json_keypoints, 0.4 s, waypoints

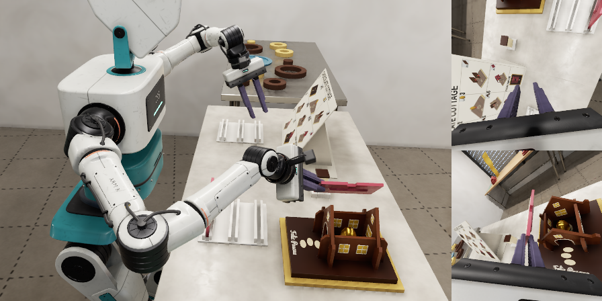R 589 -116 168, 62 56 -55, 4 -72 -69, 8. L 427 241 218, 37 0 -93, -87 -36 -35, 36. Base. Camera 404 -1013 736, -6 88 -47, 100 8 2
{"right": {"points": [514.7, -183.2, 234.6, 588.6, -106.4, 178.0, 589.7, -126.4, 158.9]}, "left": {"points": [382.2, 240.9, 329.6, 403.0, 230.5, 208.7, 451.2, 250.6, 228.1]}, "base": [0.0, 0.0, 0.000]}

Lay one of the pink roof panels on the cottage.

{"right": {"points": [515.7, -201.6, 215.3, 592.3, -128.3, 158.3, 592.6, -142.4, 144.1]}, "left": {"points": [382.0, 240.7, 329.8, 402.9, 230.3, 208.8, 451.0, 250.4, 228.2]}}
